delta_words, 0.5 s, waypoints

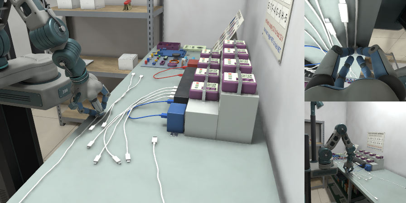R -204 447 869, 19 90 39, -55 -23 80, 16, tips 0 -17 158, 18 0 158, 0 18 158, -19 0 158. Base. Camera 1276, 0 44 90, 100 1 0

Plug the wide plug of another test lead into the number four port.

R right 0 close 16t500502500i498500500m500489500r509500500 B500500500
